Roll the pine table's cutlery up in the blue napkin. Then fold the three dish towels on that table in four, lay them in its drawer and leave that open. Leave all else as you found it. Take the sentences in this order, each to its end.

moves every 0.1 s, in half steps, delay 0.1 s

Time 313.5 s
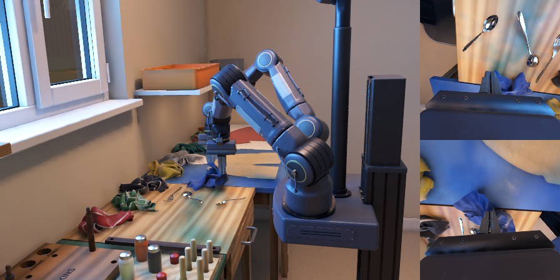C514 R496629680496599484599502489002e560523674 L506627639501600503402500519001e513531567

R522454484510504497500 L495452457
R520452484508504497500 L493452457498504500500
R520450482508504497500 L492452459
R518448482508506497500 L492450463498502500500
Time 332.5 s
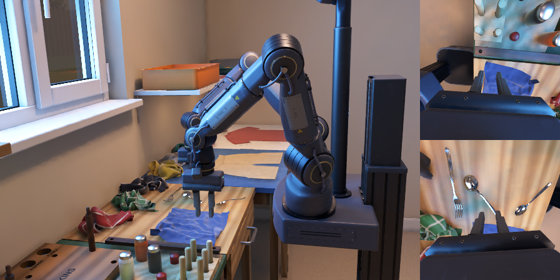C514 R476633627501600500598499483025e534530653 L490624528500600500403500524028e541514498

R443518546500508502500
R443524544500508502500
R447530542500506500500
R451536539500504500500
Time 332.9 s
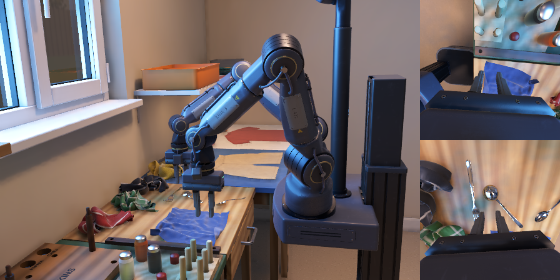C514 R463638637500600500597500477025e526539656 L490624528500600500403500524028e541514498

R465536528
R478532516
R491518507
R500504502
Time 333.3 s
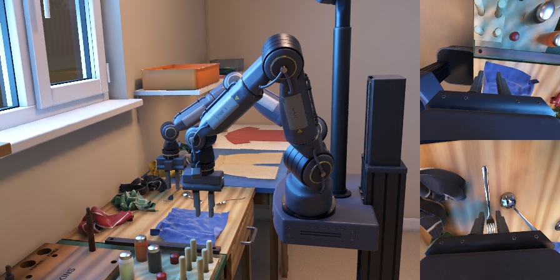C514 R456645643501600499597499476025e522547656 L490624528500600500403500524028e541514498

hold
hold
R502504500
R502510500
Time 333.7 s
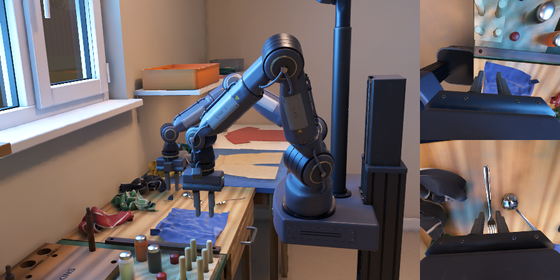C514 R456646643500600500597500476025e522547656 L490624528500600500403500524028e541514498

R504518500502502500500
R504522500
R502518500500500502500
R502514502
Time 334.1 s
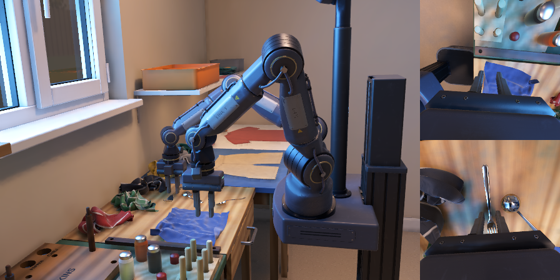C514 R456650643500600500597500475025e521548656 L490624528500600500403500524028e541514498

hold
R502502500
hold
hold
R502498498500500500492
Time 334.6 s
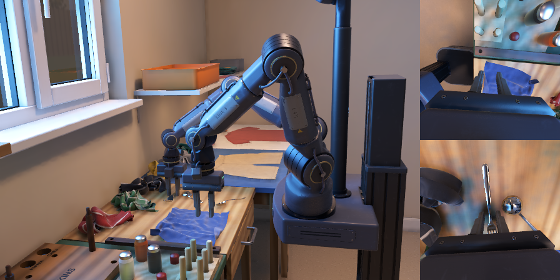C514 R456651643500600500597500475025e520549656 L490624528500600500403500524028e541514498

hold
R502498500
hold
hold
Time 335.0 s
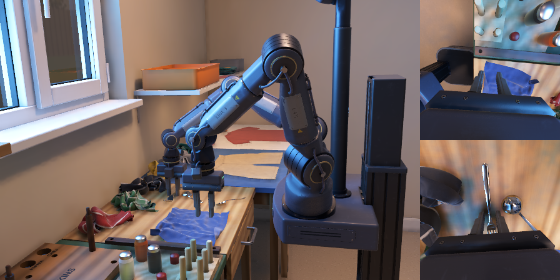C514 R456651643500600500597500475017e520549656 L490624528500600500403500524028e541514498

R502498500500500500493
hold
R502498500500500500496
hold
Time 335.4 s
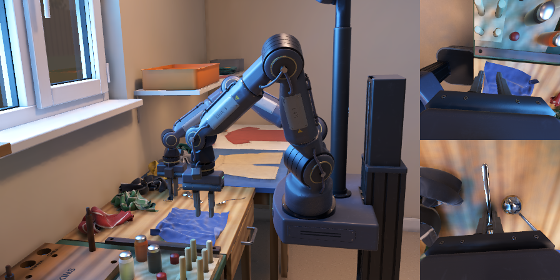C514 R456651643500600500597500475007e520549656 L490624528500600500403500524028e541514498

hold
hold
R502500500500500500497
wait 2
R502484498
R503470494
R506454483
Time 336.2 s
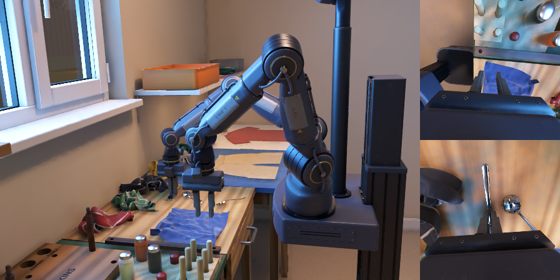C514 R456648642500600500597500475006e521547656 L490624528500600500403500524028e541514498

R509448473
R511456455
R514470443
R517482437
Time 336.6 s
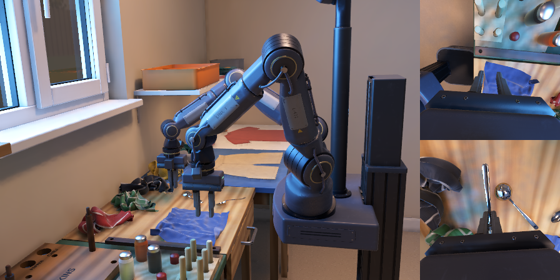C514 R458640633500600500597500475006e524541652 L490624528500600500403500524028e541514498

R517486435
R517488433
R517490435
R517494433
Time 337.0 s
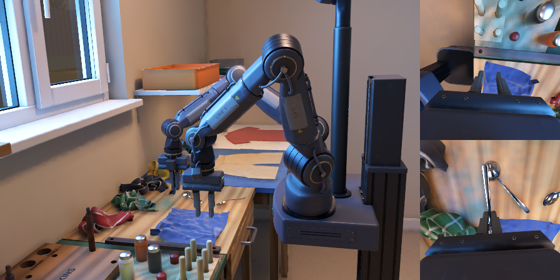C514 R462637619500600500597500475006e524538645 L490624528500600500403500524028e541514498

R517494433
R517496435
R517498433
R517500435
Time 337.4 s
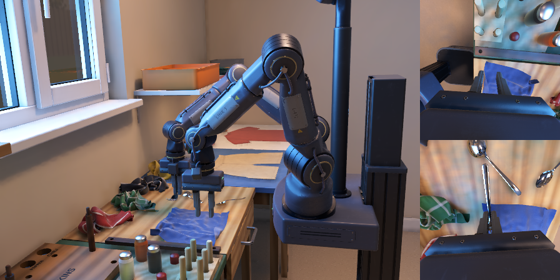C514 R465637604500600500597500475006e523537637 L490624528500600500403500524028e541514498

R517500435
R517504435
R515506437
R517508435
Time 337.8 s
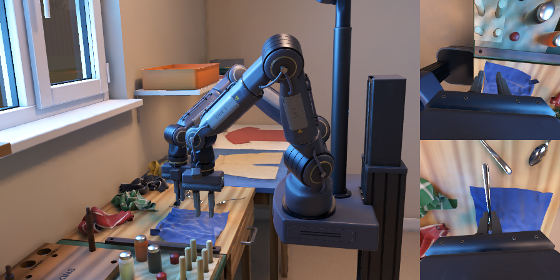C514 R468638588500600500597500475006e522538628 L490624528500600500403500524028e541514498

R517510435
R515514437
R515518439
R514532449
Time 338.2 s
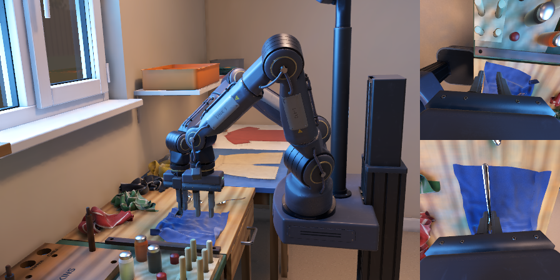C514 R471641576500600500597500475006e521540619 L490624528500600500403500524028e541514498

R510542463
R506542483
R505534494
R504518500
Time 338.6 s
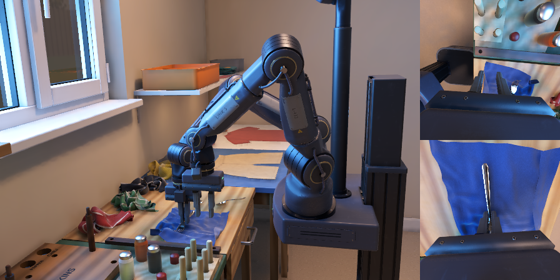C514 R472650570500600500597500475006e519546614 L490624528500600500403500524028e541514498

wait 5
R502498502
hold
hold
hold
R502498502500500500514
hold
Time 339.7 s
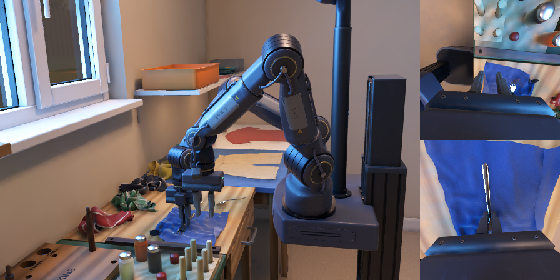C514 R472651570500600500597500475006e518546614 L490624528500600500403500524028e541514498

hold
R502498500
hold
hold
hold
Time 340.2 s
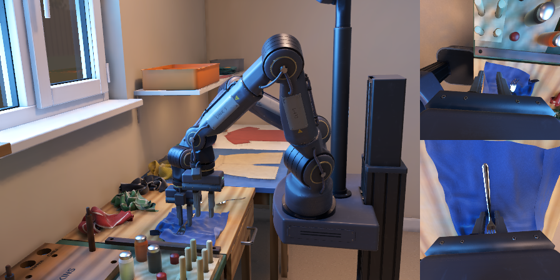C514 R472651570500600500597500475020e518546614 L490624528500600500403500524028e541514498

hold
R502480502
R503460506500496500500
R504446521500488502500
R506444541500482500503
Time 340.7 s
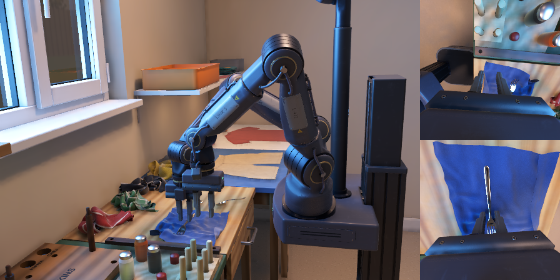C514 R473644572500600500598500479020e521541617 L490624528500600500403500524028e541514498

R505456561500478500500
R506472575500478500505
R505482585500478500500
R505488587500476500504
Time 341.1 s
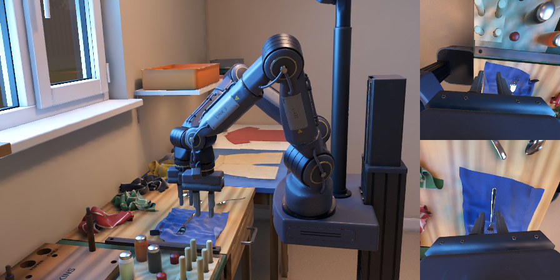C514 R473637587500600500600500496025e524535630 L490624528500600500403500524028e541514498

R505492587500476500500
R505494583500476500500
R507500585500474500500
R507504587500474500500
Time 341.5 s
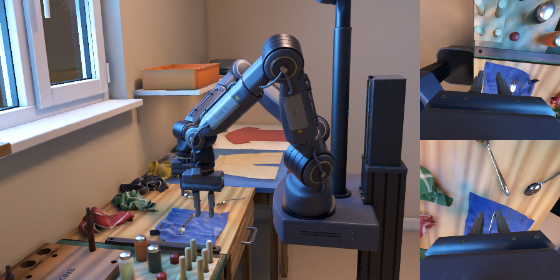C514 R474636606499600500599501515027e528533643 L490624528500600500403500524028e541514498

R505508587500476500500
R503512581500476500500
R505522579500472500500
R506528575502472500500
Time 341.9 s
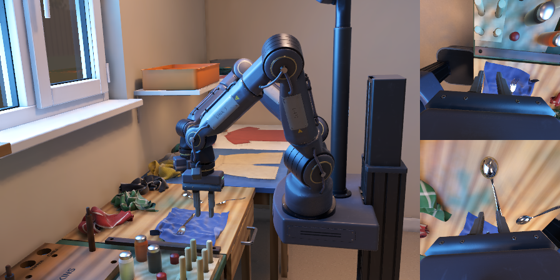C514 R475639624500600499594501534027e530534655 L490624528500600500403500524028e541514498

R504532553502478500500
R503532526500486500500
R503520510500492500500
R502506502
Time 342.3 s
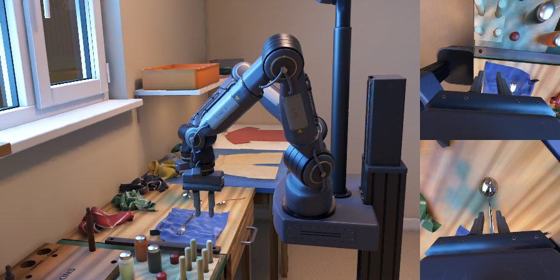C514 R475645631500600500589500545027e530537660 L490624528500600500403500524028e541514498

hold
hold
R502502498500502500500
R504506496
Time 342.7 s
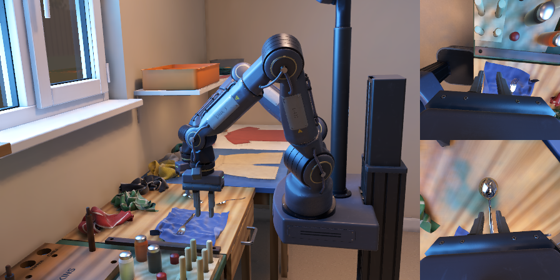C514 R475646631500600500589500545027e530537659 L490624528500600500403500524028e541514498

R505512492500502500500
R507516489500502500500
R507518489500502500500
R507516489500502500500
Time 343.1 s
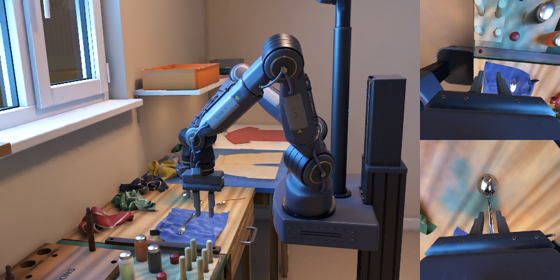C514 R476649629500600500590500544027e528539658 L490624528500600500403500524028e541514498

R505514490500502500500
R505510494500502500500
hold
hold
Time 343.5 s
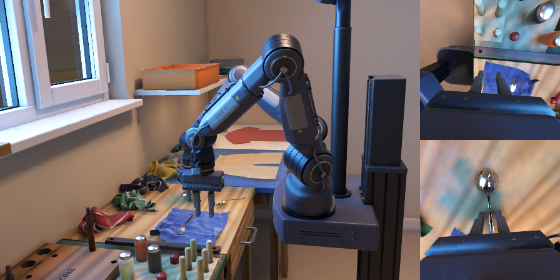C514 R477652628500600500591500542027e527540657 L490624528500600500403500524028e541514498

hold
R502498500500500500492
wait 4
R502500500500500500492
hold
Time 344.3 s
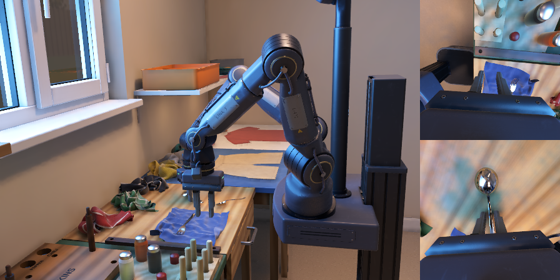C514 R477651628500600500591500542012e527540657 L490624528500600500403500524028e541514498

R502498500500500500496
hold
R502498500500500500497
hold
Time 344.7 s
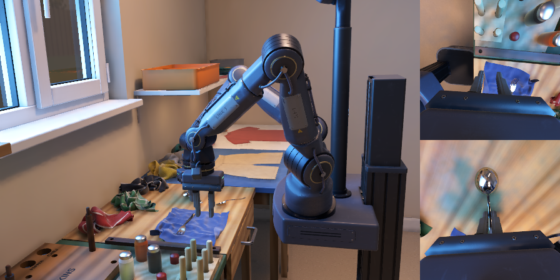C514 R477652628501600500591499542007e527540657 L490624528500600500403500524028e541514498

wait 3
R500484500
R500466496500502502500
R501450488500508502500
R500444478500514500500
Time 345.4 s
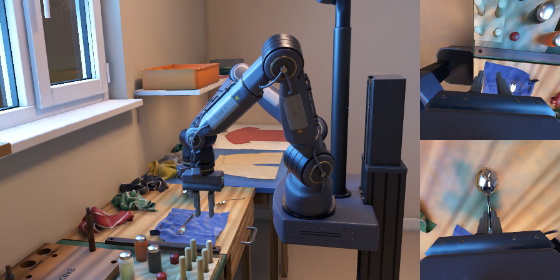C514 R477646626500600500592500540007e529536656 L490624528500600500403500524028e541514498

R498450460500518500500
R496464441500522500500
R493478435500524500500
R493484433500524500500
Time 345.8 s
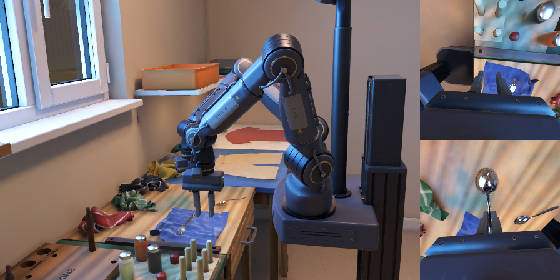C514 R476637615500600500597500525007e529533649 L490624528500600500403500524028e541514498

R495488433500522500500
R493492431500522502500
R491494431500524502500
R493498431500524500500
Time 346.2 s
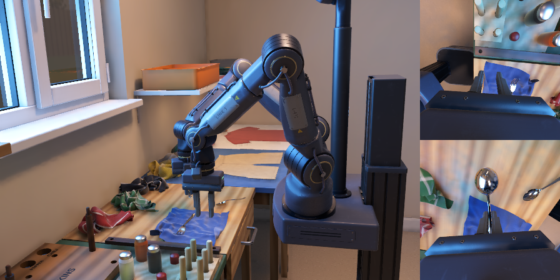C514 R474636600500600500600500508007e526533639 L490624528500600500403500524028e541514498

R493500433500524500500
R491504433498524500500
R491508433498522500500
R493510435500522502500
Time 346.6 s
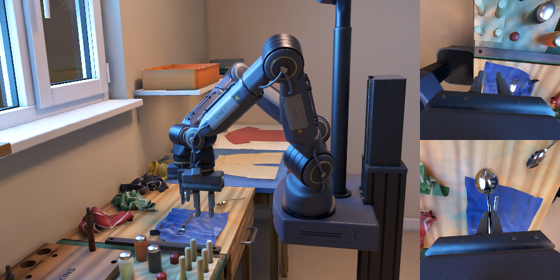C514 R471637583500600500599500488007e523537628 L490624528500600500403500524028e541514498

R493516435500526502500
R494522441500526500500
R496528461500520500500
R500528482500512502500
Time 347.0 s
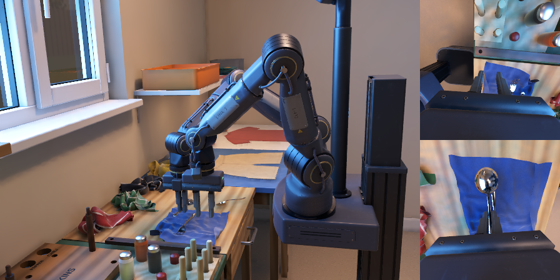C514 R470642573500600500596500472007e520542617 L490624528500600500403500524028e541514498

R500516496
hold
hold
hold
R502500500
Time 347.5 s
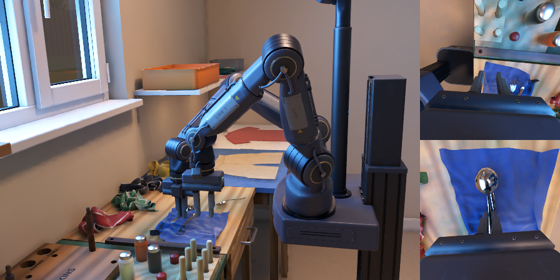C514 R470644572499600500596501470007e520543616 L490624528500600500403500524028e541514498

R502502500
R502504502
R502506502
R504508502
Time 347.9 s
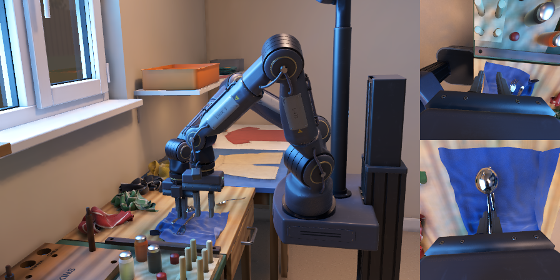C514 R470646572499600500596501471007e519544615 L490624528500600500403500524028e541514498

R504508500
R502508502500500498500
R502508502
R502508500
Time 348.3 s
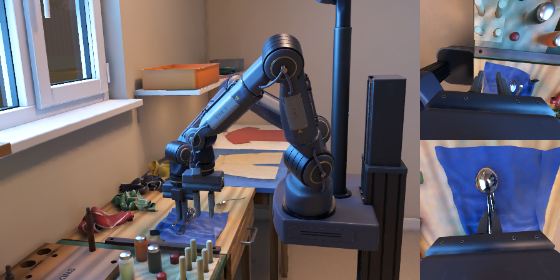C514 R470648572500600500596500471007e519545615 L490624528500600500403500524028e541514498

R502508500
R502508502
R502506502
R502498502
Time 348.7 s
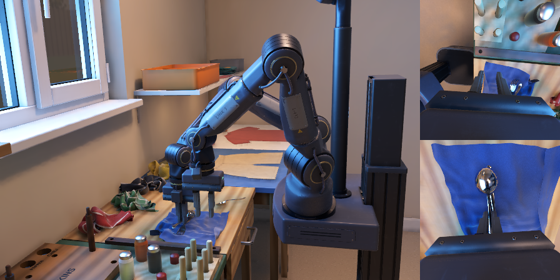C514 R470649572500600500596500471007e518546615 L490624528500600500403500524028e541514498

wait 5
R504498502500500500512
hold
R502496500500500502500
hold
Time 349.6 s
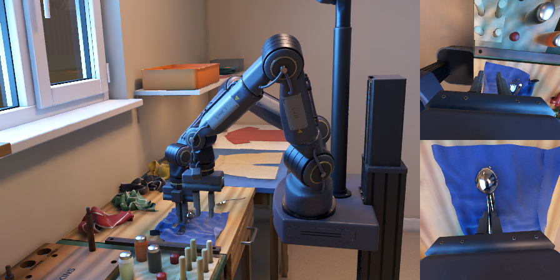C514 R470649572500600500596500471018e518545615 L490624528500600500403500524028e541514498

hold
hold
hold
hold
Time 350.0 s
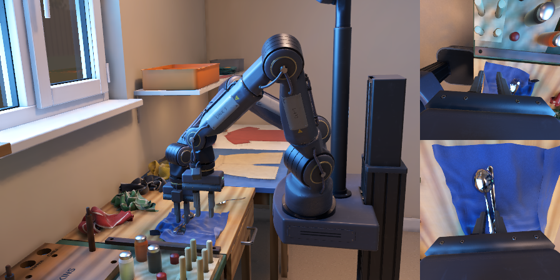C514 R470649572500600500596500471019e519545615 L490624528500600500403500524028e541514498

hold
R502482502
R505462507500502500503
R516450520500508498500
R528448537500514498505
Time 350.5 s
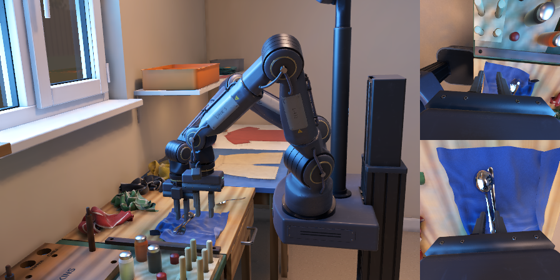C514 R471644573500600500595500469019e521541617 L490624528500600500403500524028e541514498

R541458553500518500500
R548474562500522500500
R551486566500526500500
R553494566500526500500
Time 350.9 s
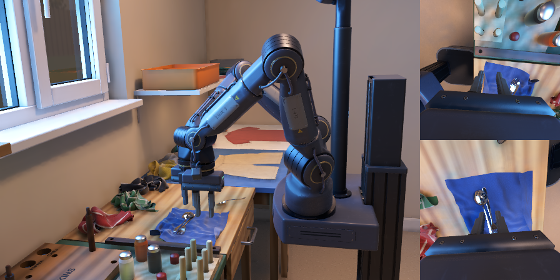C514 R479636584500600500590500456024e529530626 L490624528500600500403500524028e541514498

R557498567500526500500
R555500564500526500500
R557502567500528498500
R559506565500526498503
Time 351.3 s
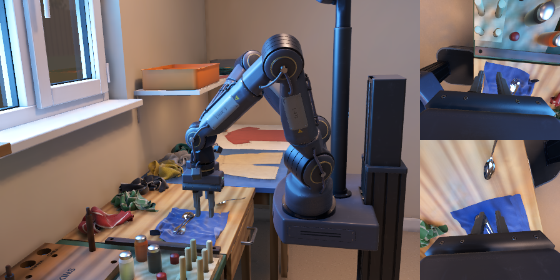C514 R491636599500600500579500438024e537522633 L490624528500600500403500524028e541514498

R558510561500524500500
R558514561500526500500
R558518559500526500500
R556522554502526500500
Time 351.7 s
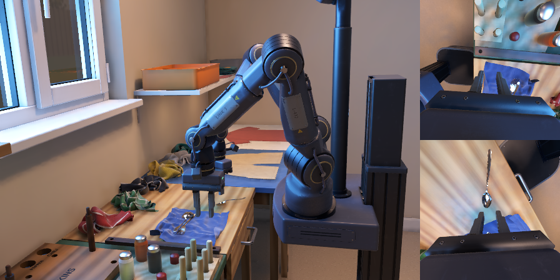C514 R503639612500600499565500424027e544518639 L490624528500600500403500524028e541514498

R546520543502520500500
R533516532500514500500
R518508516
hold
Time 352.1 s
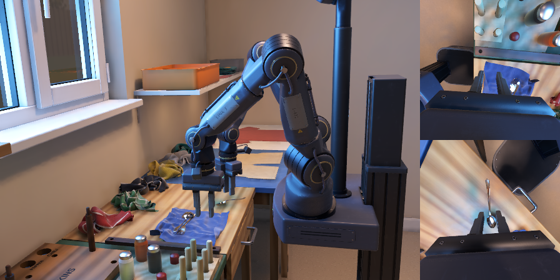C514 R512643620500600500554500416027e546516640 L490624528500600500403500524028e541514498

hold
hold
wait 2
R500500500
hold
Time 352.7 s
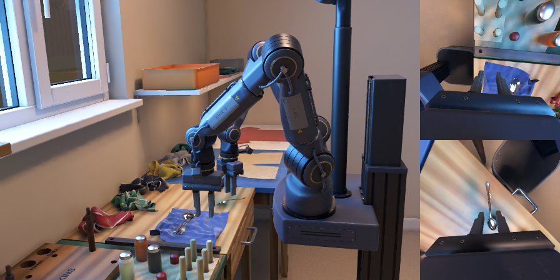C514 R512643620500600500554500416027e546517640 L490624528500600500403500524028e541514498

hold
hold
R502508502
R504516502500500500497
R504526502
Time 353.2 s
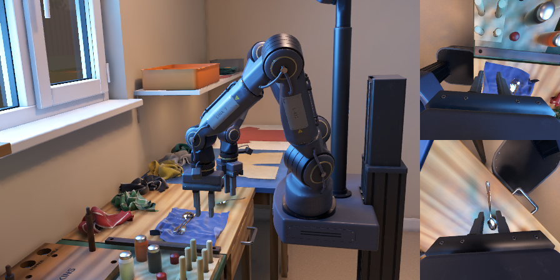C514 R512644620500600500554500416027e544518640 L490624528500600500403500524028e541514498

R502530500
R502528500
R502518502500502500500
R502510502
